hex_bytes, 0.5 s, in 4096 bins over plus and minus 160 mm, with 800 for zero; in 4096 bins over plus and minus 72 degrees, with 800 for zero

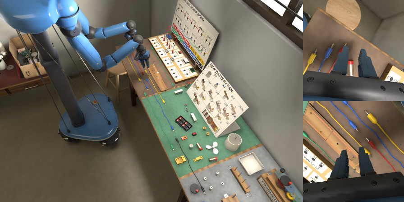R -37 1233 1276, 23 96 -14, -94 26 22, 25. L -178 1251 1618, -11 90 41, 71 -22 67, 25. Base. Camera 1339, 0 80 61, 100 0 0

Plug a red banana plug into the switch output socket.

7E281681B80080580EBB07096FA90D7C4A45A4BBB0800800800
